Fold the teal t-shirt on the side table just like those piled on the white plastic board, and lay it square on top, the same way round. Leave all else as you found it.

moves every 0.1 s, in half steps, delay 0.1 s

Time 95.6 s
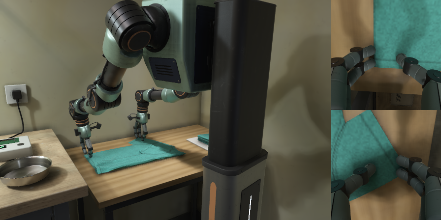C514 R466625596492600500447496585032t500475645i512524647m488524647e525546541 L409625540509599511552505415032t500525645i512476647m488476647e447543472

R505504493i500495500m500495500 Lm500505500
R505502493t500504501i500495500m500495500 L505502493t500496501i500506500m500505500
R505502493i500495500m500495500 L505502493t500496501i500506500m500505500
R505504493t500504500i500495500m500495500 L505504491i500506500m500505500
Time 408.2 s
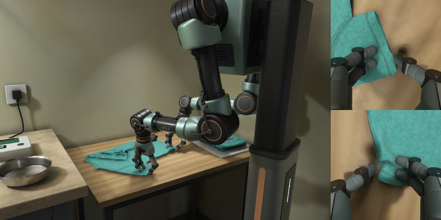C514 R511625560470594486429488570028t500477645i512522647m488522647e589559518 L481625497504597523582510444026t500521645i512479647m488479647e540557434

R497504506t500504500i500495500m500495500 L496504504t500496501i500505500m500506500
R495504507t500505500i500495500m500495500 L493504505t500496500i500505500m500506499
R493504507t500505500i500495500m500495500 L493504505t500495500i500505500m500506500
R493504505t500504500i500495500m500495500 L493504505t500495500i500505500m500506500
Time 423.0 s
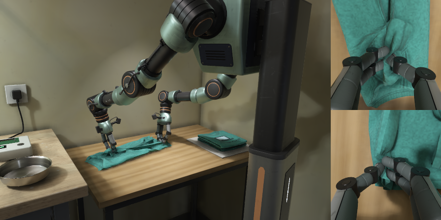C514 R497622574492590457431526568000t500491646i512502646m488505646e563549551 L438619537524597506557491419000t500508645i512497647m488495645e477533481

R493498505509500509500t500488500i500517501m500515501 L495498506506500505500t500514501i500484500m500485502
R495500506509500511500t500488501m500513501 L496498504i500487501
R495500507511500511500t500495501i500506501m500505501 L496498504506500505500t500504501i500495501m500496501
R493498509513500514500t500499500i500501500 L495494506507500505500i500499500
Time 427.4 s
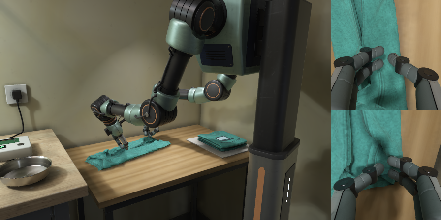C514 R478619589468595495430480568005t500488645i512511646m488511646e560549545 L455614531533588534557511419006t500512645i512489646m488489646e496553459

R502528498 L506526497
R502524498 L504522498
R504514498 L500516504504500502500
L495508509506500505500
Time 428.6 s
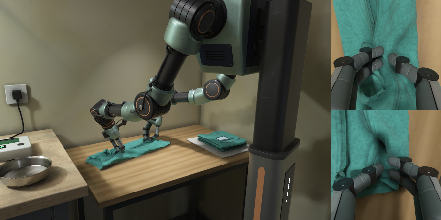C514 R478624589468595496430479568006t500488645i512511646m488511647e560549546 L447620540525591534557514419006t500512646i512489646m488489646e489548468

R502500498 L477498524495498507500
L477500524
Rt500498501 L479502524498500504500
L482502520498500504500
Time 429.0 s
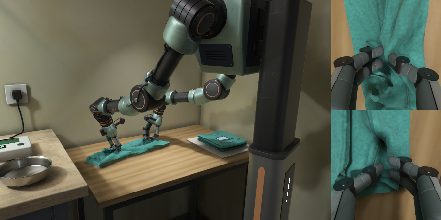C514 R478624589468595496430479568005t500489645i512511646m488511646e560549546 L442620545522592531557514419006t500512646i512489646m488489646e484542474

L484502518497500506500
L486504515497498506500
L491506511
Rt500497501 L495506506
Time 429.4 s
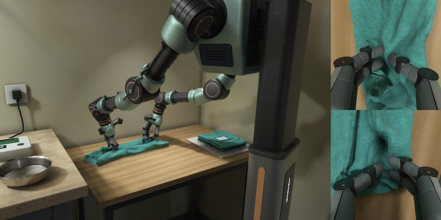C514 R478624589468595496430479568006t500488645i512511646m488511646e560549546 L438622549519594530557514419006t500512646i512489646m488489646e480536479

L498504500
L500504498
R506500501
R507500505
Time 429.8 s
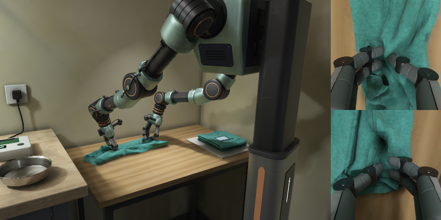C514 R478624589468595496430479568006t500488645i512511646m488511646e560549546 L438623549519594530558514419006t500512646i512489646m488489646e478534481

R511500509
R513500512
R515500512
R515500512
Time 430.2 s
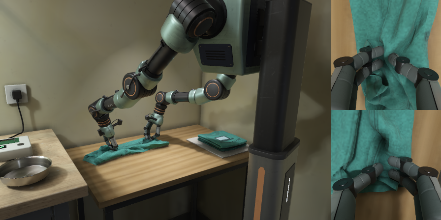C514 R480624590468595495430479568007t500487646i512511646m488511646e561549547 L438623549519594530558514419006t500512646i512489646m488489646e478534480

R515500512
R515500512
R513500512t500499501
R511498509 L502496498
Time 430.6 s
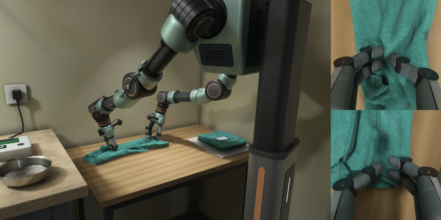C514 R482624593468595495430480568007t500487646i512511646m488511646e562549548 L438623549519594530558514419006t500512646i512489646m488489646e478534480

R507490505 L502488498m500500501
R506478501 L502476496
R507458495 L507458493
R508442487t500501499 L510444485m500500499
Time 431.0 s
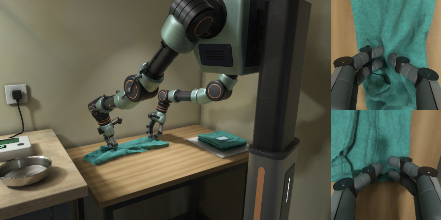C514 R483622594468595495430480568007t500487646i512511646m488511646e563550548 L438620549519594530558514419006t500512646i512489646m488489647e480536479

R513432475 L513432473m500500499
R520430468 L512428463
R522438464 L511436457
R522450464 L509448457
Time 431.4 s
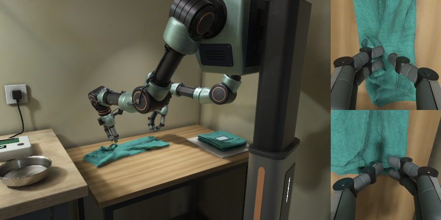C514 R487607588468595496430479568006t500488645i512511646m488511646e568553540 L440605542518594530558515420006t500512646i512489646m488489646e488546471

R515468476 L505470470
L503488488
L502498498
hold
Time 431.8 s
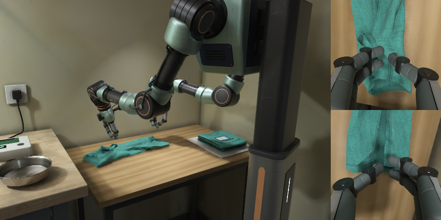C514 R489603585468595496430479568006t500488645i512511646m488511646e569554537 L441602538519594530558514420006t500512646i512489646m488489646e490548468

hold
hold
R491498493498500504500t500493500i500507500m500507500 L500502498
R479498490493500505500t500485500i500515500m500516500 L500506500500498500500
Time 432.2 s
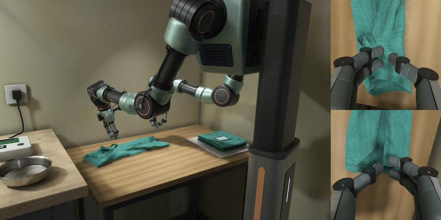C514 R488603585467594495430479569009t500486645i512512647m488512646e569554537 L441602538519594530558514419006t500512646i512489646m488489646e490548468

R469498486491498507500t500485500i500516500m500516500 L500510502500496498500
R465498486489498507500i500511500 L500512504500496498500
R462500484489498509500 L500514504502496498500
R460502483487498511500t500498500 L500514504502496500500
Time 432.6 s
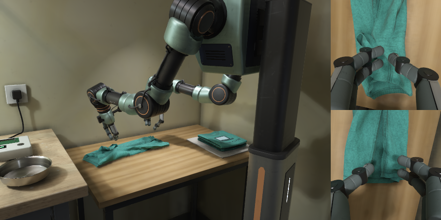C514 R480603582463592488430481569038t500472646i512527647m488527647e565552539 L441605539519593531560514421006t500512646i512489646m488489646e489548468

R458504483487496511500 L500518502502494500500
R458508483487496511500 L502518502500494498500
R462512484487498511500 L502522502500494498500
R464518484485498510500 L500522502502494498500
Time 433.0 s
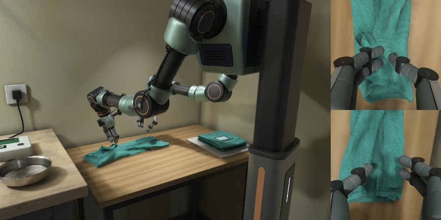C514 R473605578458588479430483569040t500471646i512528647m488528647e561550542 L440608540519593532563513423006t500512646i512489646m488489646e489547468

R467526486485498510500 L502524502502494500500
R473532487486496513500 L502524502
R479538490486496513500 L504526500500498500500
R483544492487498511500 L502524500
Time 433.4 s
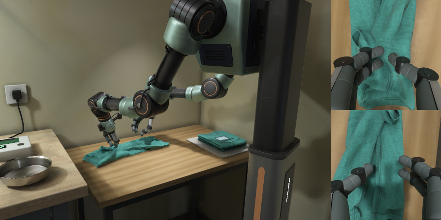C514 R465612575451581468429485569040t500471646i512528647m488528647e557546548 L440615541518593533565514425006t500512646i512489646m488489646e488547468

R487546494491498507500 L502524500
R493548493 L502522500
R496544496500500502500 L504520498
R500536496 L504516498
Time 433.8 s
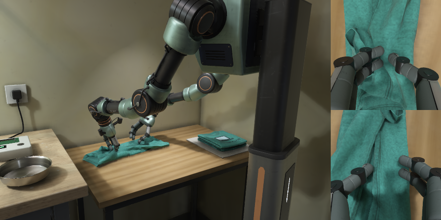C514 R462622574449578464429486569040t500471646i512528647m488528647e552541554 L441620541518593533565514426006t500512646i512489646m488489646e487546469

R502520498 L504512498
L504508498
L505504494
L507502491
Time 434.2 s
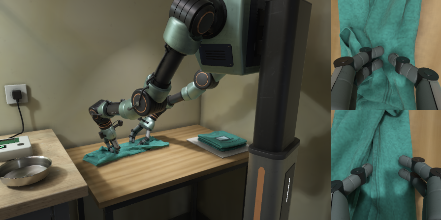C514 R462624574448578464430485570040t500471645i512528647m488528646e549538557 L441622541518593533565514426006t500512646i512489646m488489646e487546469

L512502487502500498500
L516502484
L518500482502500498500
L520500480
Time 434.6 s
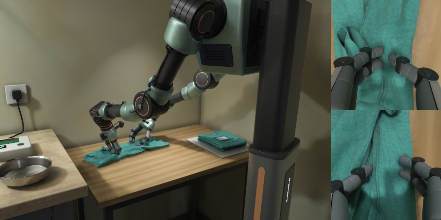C514 R462624574448578464430485570040t500471645i512528647m488528646e549538557 L443623538519592534566514426006t500512646i512489646m488489646e489548467

L520498480502500498500
Rm500500501 L520500480502502496500
L520500480
L520500480
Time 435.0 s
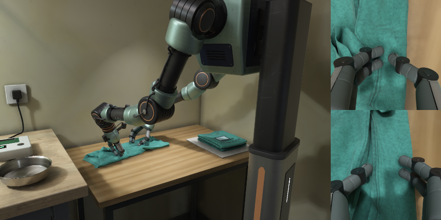C514 R462624574448578464430485570040t500471645i512528647m488528647e549538557 L448623534521591536565514425006t500512645i512489646m488489646e494552462

L520500480500500498500
Rm500501500 L518498482502500498500
L514498485
L514500487
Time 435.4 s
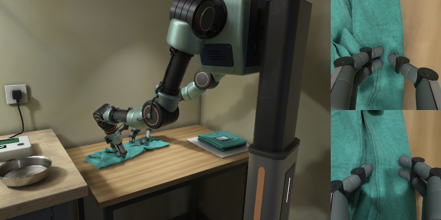C514 R462624574448578464430485570040t500471645i512528647m488528647e549538557 L451623531522591536565514426006t500512645i512489646m488489646e497554459

L509496493
L507488495
L502474498
L498460500
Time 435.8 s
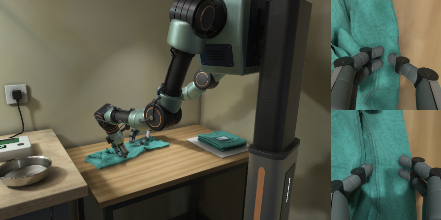C514 R462624574448578464430485570040t500471645i512528647m488528647e549538557 L452621529522591536565514426006t500512645i512489646m488489646e499555456

L494444503
L487432507
L480428514
L474430519
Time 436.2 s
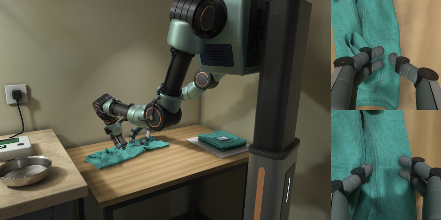C514 R462624574448578464430485570040t500471645i512528647m488528647e549538557 L450608531522591537565514426006t500512645i512489646m488489646e498554457

L471446521
L471458521
Rm500501500 L485478512
L496490504
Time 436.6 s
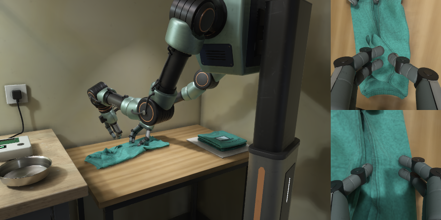C514 R462624574448578464430485570040t500471645i512528647m488528647e549538557 L444600535522591537565514426006t500512645i512489646m488489646e493552461

hold
hold
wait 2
L502500500
hold
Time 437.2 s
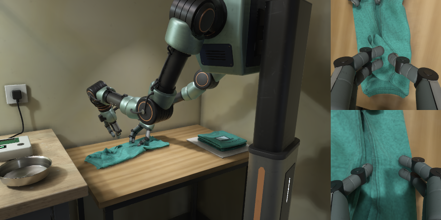C514 R462624574448578464430485570040t500471645i512528647m488528646e549538557 L444599535522591536565514426006t500512645i512489646m488489646e492551461

Rm500501501 L502500500
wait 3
Rt500501500i500499500m500499500 L509500507502500496500
Rt500512497i500491498m500491498 L517504514505500494500
Rt500523492i500483495m500482495 L524506521509498493500
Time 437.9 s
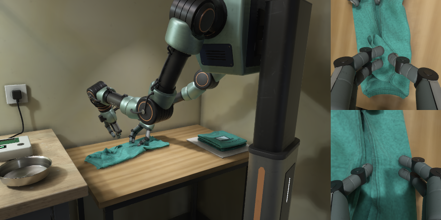C514 R462624574448578464430485570039t500472645i512527647m488528647e549538557 L446600536523590537565514426006t500512645i512489646m488489646e492551462

Rt500528488i500478492m500477492 L528508523509498493500
Rt500518493i500484496m500482495 L531510526509498491500
Rt500504500i500494500m500492499 L533512528511500491500
Rt500496504i500500502m500499502 L533516526513500491500
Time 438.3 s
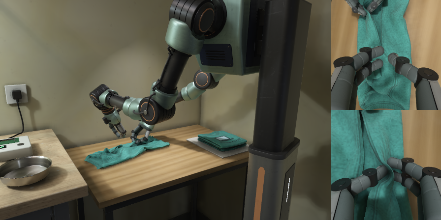C514 R462625574448578464430485570000t500495638i512509642m488510642e549538557 L451602541528586543567515427006t500512645i512489646m488489646e495552463

Rt500495504i500501502m500501502 L531522526513498491500
Rt500495504i500502502m500502502 L529526525513498489500
Rt500495503i500503502m500503502 L526530523511498489500
Rt500496502m500503502 L522538519511500489500
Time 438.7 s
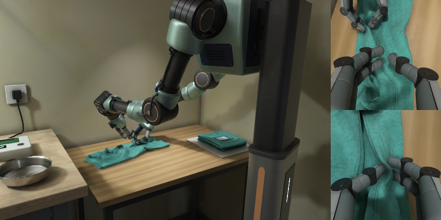C514 R462624574448578464430485569003t500490642i512511644m488510643e549538557 L456606546532581550569517429006t500512645i512489646m488489646e497552464

Rt500497502i500502501 L519540514511500491500
Ri500502501 L513544512509500495500
Rt500498501m500504502 L511544509504500496500
L509540507502500498500
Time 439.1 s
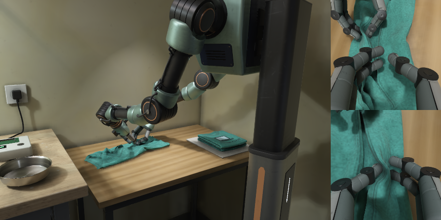C514 R462624574449578464430485569008t500486644i512513646m488510644e549538557 L460616550537574556570517430006t500512645i512489646m488489646e495551465

L507534505502500498500
L506526501
L502514496
Rt500499501m500504503 L505506494
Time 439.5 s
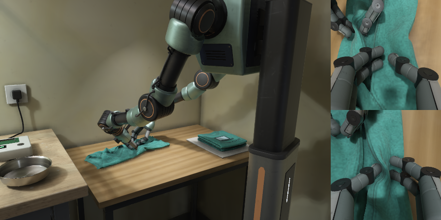C514 R462624574449578464430485569010t500485645i512514646m488510644e549538557 L462622551538573557570517431006t500512645i512489646m488489646e493549467

L509504491
L511500489
L514498485
Rm500503502 L516498484
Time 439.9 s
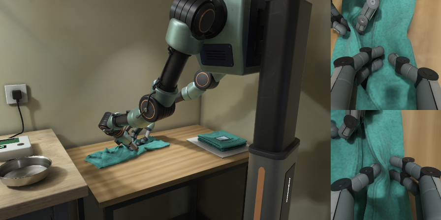C514 R462624574448578464430485569011t500485645i512514646m488511645e549538557 L463623549538573557570517431006t500512645i512489646m488489646e495551465

L516500484
L516500484
L516498486
L511498489
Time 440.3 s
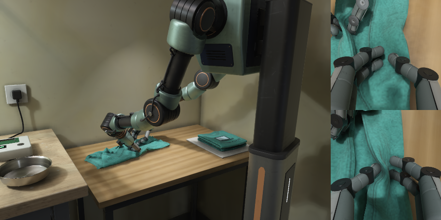C514 R462624574448578464430485569011t500484645i512514646m488510645e549538557 L466623546538573557570517431006t500512645i512489646m488489646e499553462

L509496491
L505492494
L502486496
L502474498
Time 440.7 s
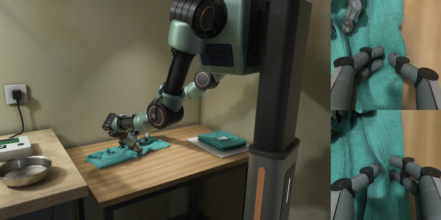C514 R462624574448578464430485569011t500484646i512514646m488510645e549538557 L468622545538573557570517431006t500512645i512489646m488489646e501554460

R502498496 L500462498
R504478496 L488454497496498502500
R504456498 L475452491494498503500
R508446499500500498500t500501500 L469452486491498505500
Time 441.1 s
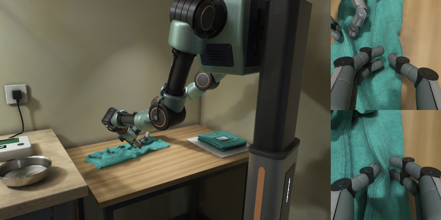C514 R463623574449578464430485569011t500484646i512514646m488512646e551540555 L467616545537574556570517431006t500512645i512489646m488489646e502555459

R512446501502500496500 L470454484491500505500
R520452502503500494500 L467458486491500505500
R524458505503502492500t500492500i500508501m500508500 L465462488489498505500
R527464507503502492500t500491500i500509501m500510500 L463468488489498507500
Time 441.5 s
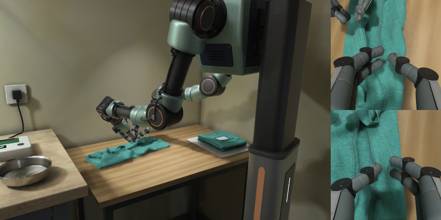C514 R465612575451580466429487569012t500485646i512514646m488514647e557547549 L459606541534579551570515430006t500512645i512489646m488489646e499554459

R529468507503500492500t500492500 L461472490489498507500
R533470508505500493500i500504500 L459478487487498507500
R537472508505500493500 L457480489487498509500
R537476508503502492500 L457484489487498509500
